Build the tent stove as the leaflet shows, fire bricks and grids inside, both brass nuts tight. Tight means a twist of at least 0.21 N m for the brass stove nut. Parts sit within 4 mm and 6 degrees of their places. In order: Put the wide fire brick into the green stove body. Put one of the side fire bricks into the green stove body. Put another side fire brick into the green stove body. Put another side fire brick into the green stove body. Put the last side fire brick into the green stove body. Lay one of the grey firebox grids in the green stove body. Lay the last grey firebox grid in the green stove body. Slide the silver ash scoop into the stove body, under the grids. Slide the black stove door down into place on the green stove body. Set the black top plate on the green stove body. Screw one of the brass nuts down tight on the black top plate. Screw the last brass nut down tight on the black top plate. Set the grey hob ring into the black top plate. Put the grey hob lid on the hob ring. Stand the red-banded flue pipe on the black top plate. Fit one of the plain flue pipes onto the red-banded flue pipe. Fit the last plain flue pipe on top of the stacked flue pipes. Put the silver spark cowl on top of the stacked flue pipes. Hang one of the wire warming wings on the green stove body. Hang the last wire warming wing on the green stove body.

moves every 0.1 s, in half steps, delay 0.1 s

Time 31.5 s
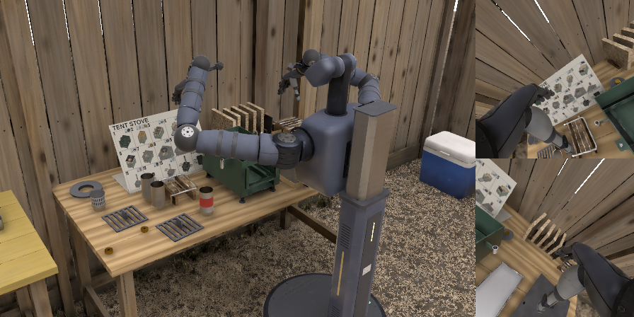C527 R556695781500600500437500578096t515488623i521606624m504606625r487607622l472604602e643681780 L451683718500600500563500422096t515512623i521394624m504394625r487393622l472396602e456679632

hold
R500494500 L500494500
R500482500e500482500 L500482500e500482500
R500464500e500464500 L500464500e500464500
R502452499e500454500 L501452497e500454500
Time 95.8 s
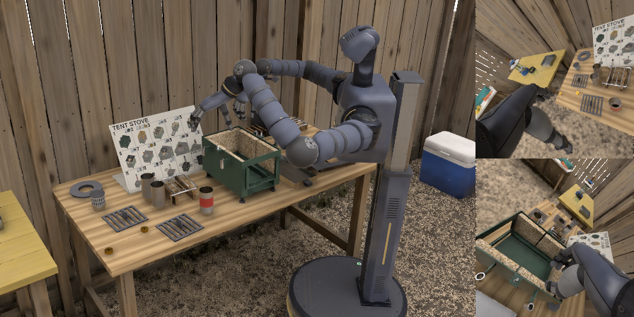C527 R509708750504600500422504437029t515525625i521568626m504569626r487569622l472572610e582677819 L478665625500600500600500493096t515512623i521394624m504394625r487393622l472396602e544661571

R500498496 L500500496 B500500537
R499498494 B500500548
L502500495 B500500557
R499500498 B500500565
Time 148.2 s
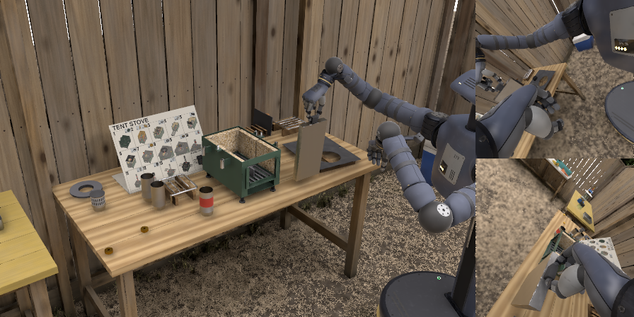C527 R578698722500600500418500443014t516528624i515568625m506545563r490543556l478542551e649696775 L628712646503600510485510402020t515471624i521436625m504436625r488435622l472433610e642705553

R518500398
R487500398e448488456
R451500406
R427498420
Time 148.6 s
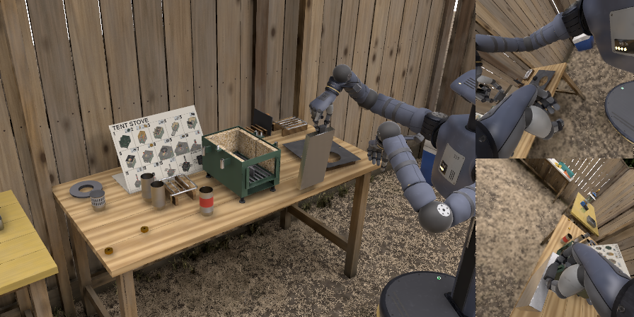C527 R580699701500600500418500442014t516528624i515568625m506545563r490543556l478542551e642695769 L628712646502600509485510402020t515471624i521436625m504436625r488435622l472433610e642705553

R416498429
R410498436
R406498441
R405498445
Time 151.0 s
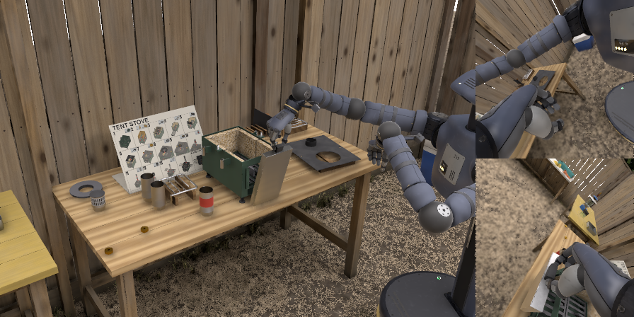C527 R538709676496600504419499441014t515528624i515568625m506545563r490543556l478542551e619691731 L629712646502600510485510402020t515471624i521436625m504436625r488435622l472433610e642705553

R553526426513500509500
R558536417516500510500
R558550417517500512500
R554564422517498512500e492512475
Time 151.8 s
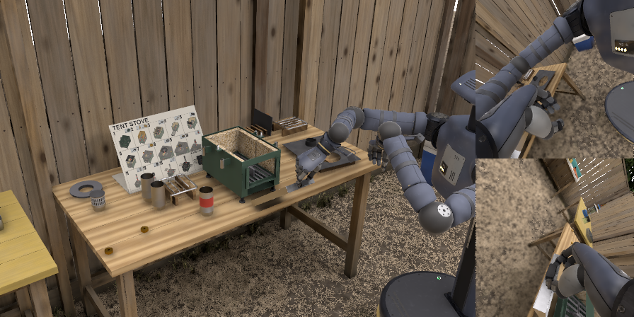C527 R560732646479594528420499440013t515528624i515568625m506545563r490543556l478542551e616698724 L629711646502600510485510402020t515471624i521436625m504436625r488435622l472433610e642705553

R521608470517500512500 L499500503
R518608474517500512500e498544463
R516608477516500510500e500546458
R514608482516500510500e503548459
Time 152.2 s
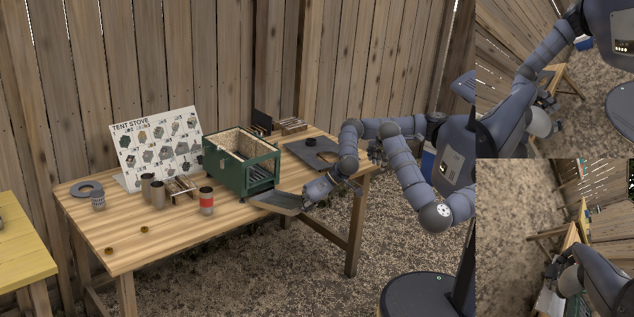C527 R564756640471587540420500441014t515528624i515568625m506545563r490543556l478542551e615708715 L628711646502600510485510402020t515471624i521436625m504436625r488435622l472433610e642705553

R510608489517500512500e505550460
R506600490517500512500e508548456
R503592496517500512500e511546462
R499586503517498512500e512544465 L502500499
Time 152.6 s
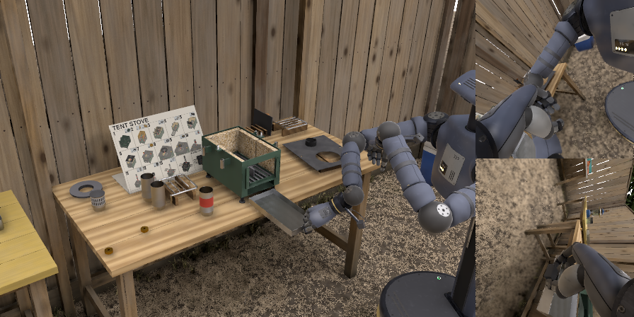C527 R566778638463578551419500441014t514528624i515568625m506545563r490543556l478542551e616718706 L628711646502600510485510402020t515471624i521436625m504436625r488435622l472433610e642705553

R494578512517498512500e512542470
R490566516516500510500e512534474
R488554517513500509500e511528481
R490540516511500508500e510524484
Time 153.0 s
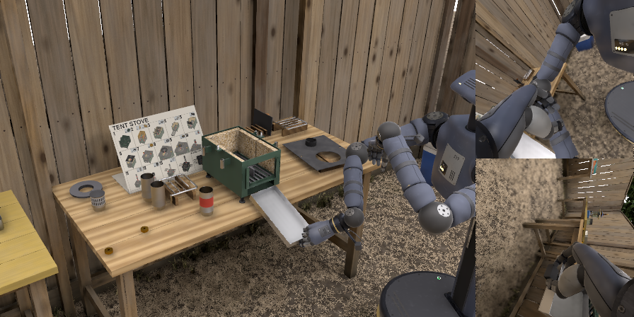C527 R564794640457568560420501441014t515528624i515568625m506545563r490543556l478542551e619727699 L628712646502600510485510402020t515471624i521436625m504436625r488435622l472433610e642705553

R496524511e506514493
R498506505
hold
hold
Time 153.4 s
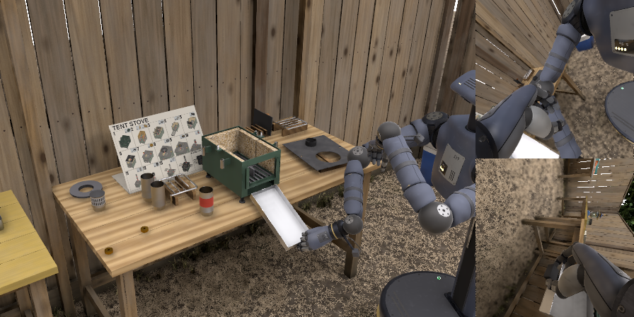C527 R563799642455564562420501441014t514528624i515568625m506545563r490543556l478542551e621730697 L629712646502600510485510402020t515471624i521436625m504436625r488435622l472433610e642705553

R494494505500502500500
R487490510498504501500
R485488516497504499500
R486488518
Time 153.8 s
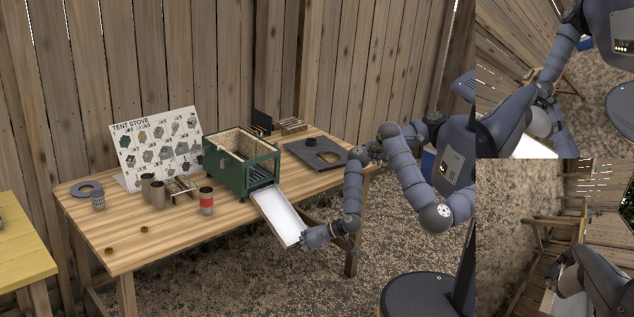C527 R562798643455564562419500442014t515528624i515568625m506545563r490543556l478542551e621730697 L629712646502600510485510402020t515471624i521436625m504436625r488435622l472433610e642705553

R487486519500502500500
R487486519
hold
hold
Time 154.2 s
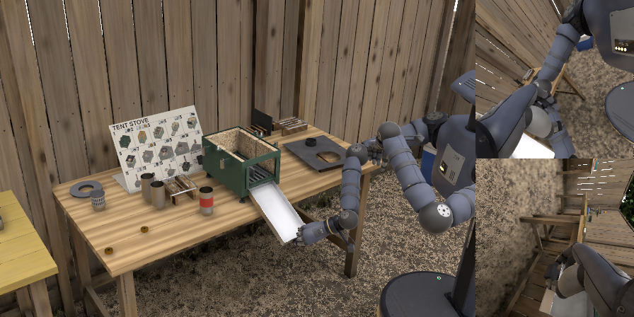C527 R559796646456565563418500442014t514528624i515568625m506545563r490543556l478542551e620729700 L629712646502600510485510402020t515471624i521436625m504436625r488435622l472433610e642705553

hold
R504480498
R507462492
R507442488500498500500
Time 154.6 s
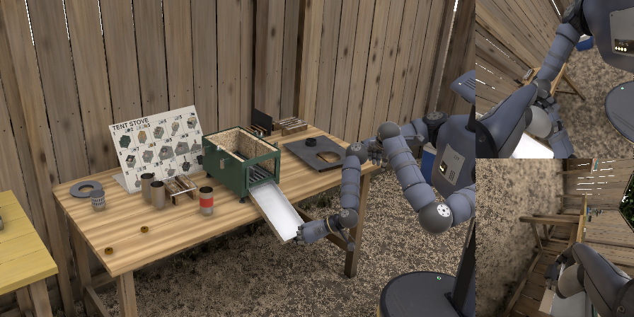C527 R560793645456564563418500442014t514528624i515568625m506545563r490543556l478542551e619728701 L628712646502600510485510402020t515471624i521436625m504436625r488435622l472433610e642705553

R508428489e486460504
R505416497e485450511
R499410507e487450519
R486416527500498500500e489452538
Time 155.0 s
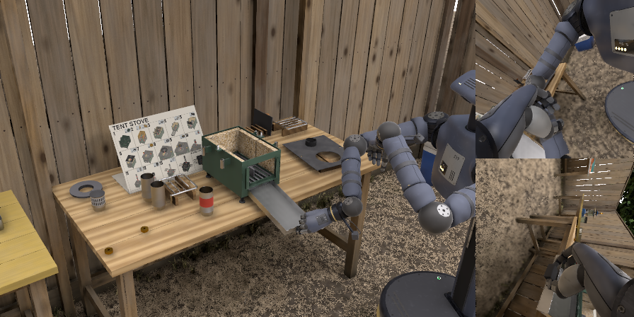C527 R561778644455565562419500441014t515528624i515568625m506545563r490543556l478542551e617720703 L628712646502600510485510402020t515471624i521436625m504436625r488435622l472433610e642705553

R473430546e492456548
R459452564
R450470572
R446486578
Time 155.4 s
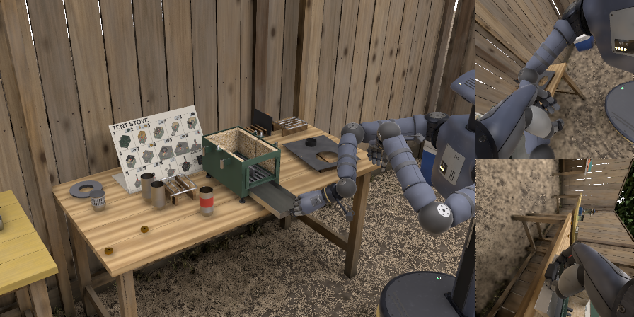C527 R554766654455565562419500441014t515528624i515568625m506545563r490543556l478542551e615711713 L629712646502600510485510402020t515471624i521436625m504436625r488435622l472433610e642705553

R443494580e506490550
R444500582e508490549
R444500582e509492547
R444500582e508496540
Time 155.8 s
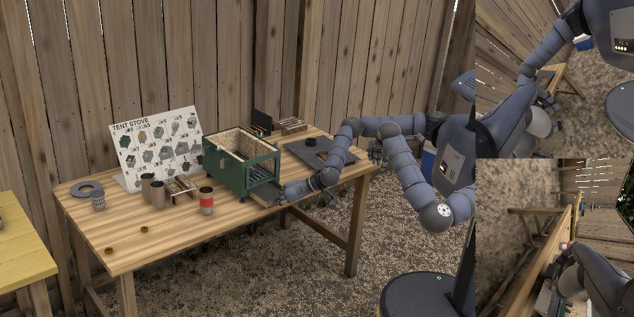C527 R542765671455565562419500441013t515528624i515568625m506545563r490543556l478542551e617709724 L629712646502600510485510402020t515471624i521436625m504436625r488435622l472433610e642705553

R446500578
R457500567
R466500554
R474500539
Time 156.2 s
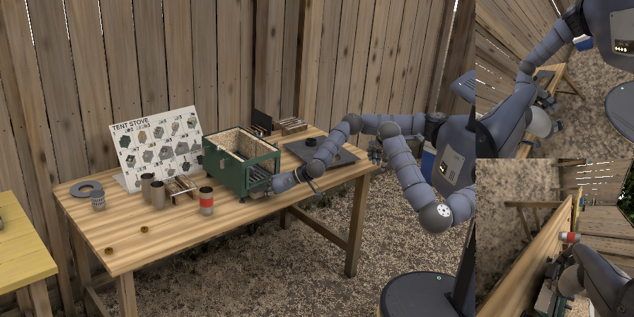C527 R531765687455565562419500441014t514528624i515568625m506545563r490543556l478542551e619709732 L629712646502600510485510402020t515471624i521436625m504436625r488435622l472433610e642705553

R481500529
R483500524
R484500523
R490500516
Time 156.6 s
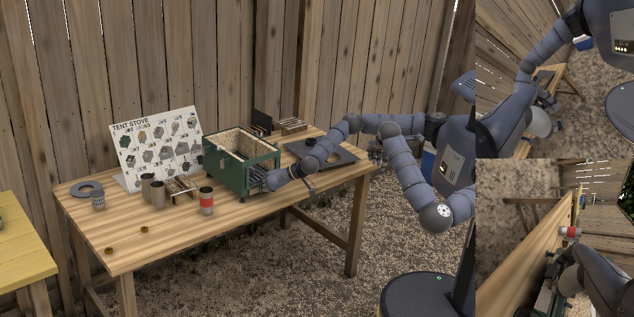C527 R527765693455565561419500441013t515528624i515568625m506545563r490543556l478542551e619709735 L629712646502600510485510402020t515471624i521436625m504436625r488435622l472433610e642705553

hold
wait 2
Rt501518494i503481494
Rt501500500i500499500
Rt500499500i500501500
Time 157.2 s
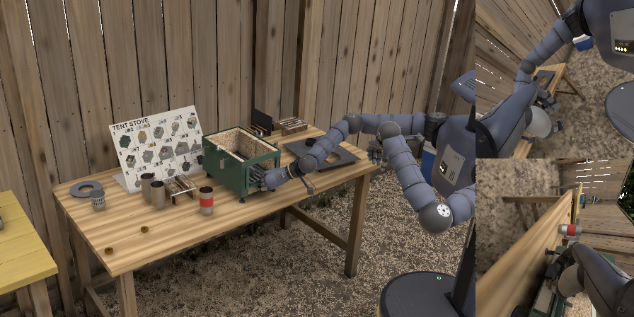C527 R526765694455565562419500441014t514528624i515568625m506545563r490543556l478542551e620709735 L629712646502600510485510402020t515471624i521436625m504436625r488435622l472433610e642705553

Rt500498500i500503500
Rt500497500i500503500
Rt500492500i500506500m500499503r500499502l500499501
Rt500494500m500499506r500496504l500500503
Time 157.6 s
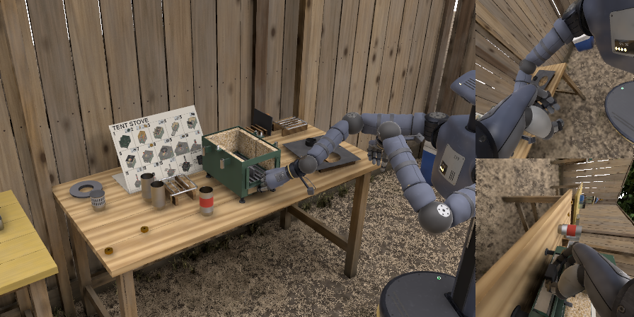C527 R526765694455565562419500441019t514524624i514571625m506545563r490543556l478542551e620709735 L629712646502600510485510402020t515471624i521436625m504436625r488435622l472433610e642705553

Ri501501500r500499505l500499503
Rt501500500m500500506r500499503l501498506
Rm500500505r500501504
R506492493m500499505r500500504l500500503
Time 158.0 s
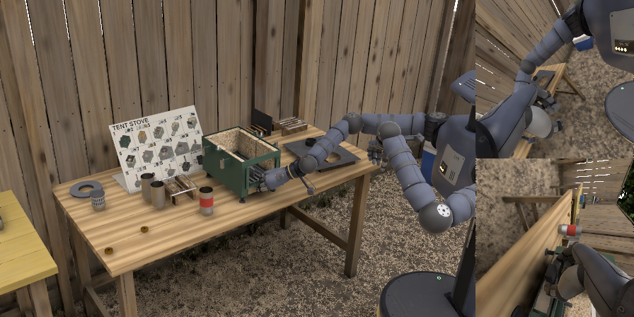C527 R526765694455565562419500441025t514519624i515575625m506544569r490541560l478540555e619709735 L629712646502600510485510402020t515471624i521436625m504436625r488435622l472433610e642705553

R515480480l500500502
R529468473r500500502e499476503
R549462477499500498500
R564466500496498495500r500499501
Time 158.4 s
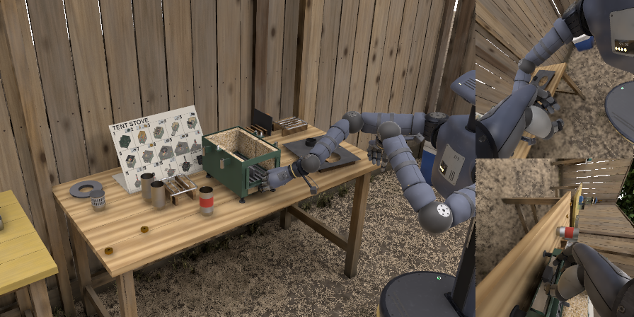C527 R529761690455565562420500441024t515519624i515574625m506543574r490541564l478540559e619707735 L628712646502600510485510402020t515471624i521436625m504436625r488435622l472433610e642705553

R574480536493498494500r500499501
R578490562490498494500
R580492571488498493500e560486598
R578488571487496491500
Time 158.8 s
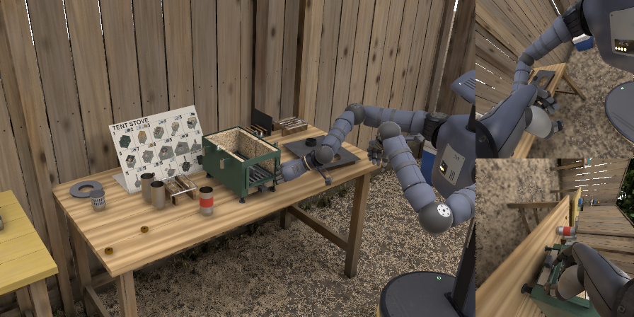C527 R544756696456569558421500439024t515519624i515574625m506543574r490540566l478540559e626703750 L629712646502600510485510402020t515471624i521436625m504436625r488435622l472433610e642705553

R576488572486496489500
R568488578485496487500
R554488590482494486500
R533486597482494484500
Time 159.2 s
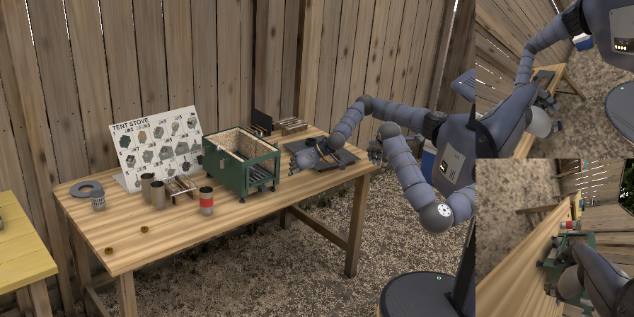C527 R560754711459577549422499437024t515519624i515574625m506543574r490540566l478540559e642701769 L629712646502600510485510402020t515471624i521436625m504436625r488435622l472433610e643705553

R511484603482494484500
R492486599482494486500
R479490592486496489500
R475492574489498492500
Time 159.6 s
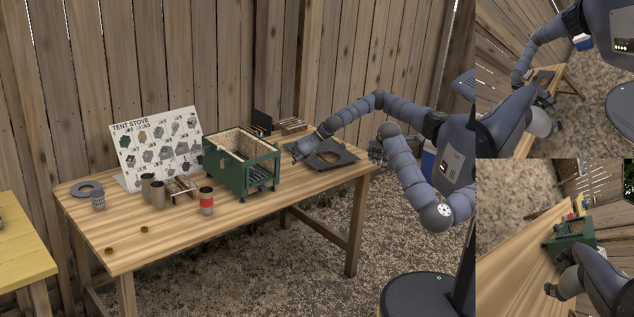C527 R564751732466587536426499433024t515519624i515574625m506543574r490540566l478540559e659700781 L629712646502600510485510402020t515471624i521436625m504436625r488435622l472433610e643705553

R481494553493498494500
R489496532496498495500
hold
hold
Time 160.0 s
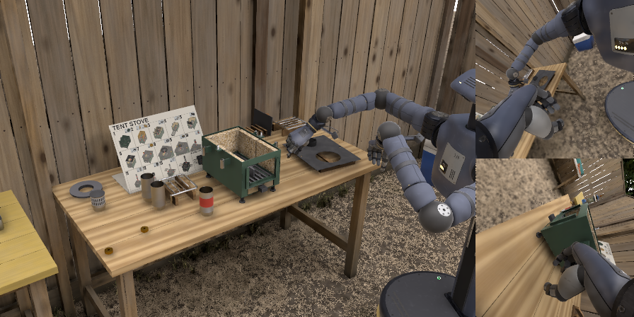C527 R560750744470591530427498432024t515519624i515574625m506543574r490540566l478540559e662699783 L629712646502600510485510402020t515471624i521436625m504436625r488435622l472433610e643704553

hold
R500500500
B500500499
B500500494
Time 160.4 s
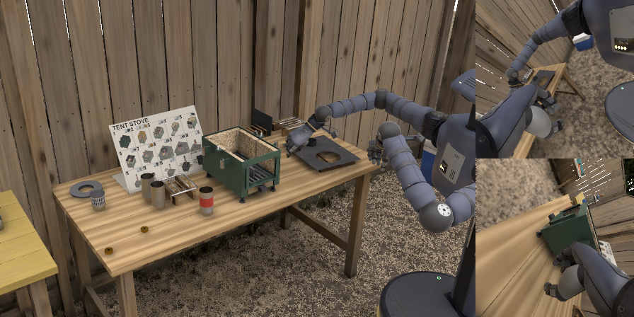C527 R560750745470591530427499432024t515519624i515574625m506543574r490540566l478540559e661699783 L629712646502600510485510402020t515471624i521436625m504436625r488435622l472433610e642704553

B500500485
B500500473
R502500504 B500500462
B500500453
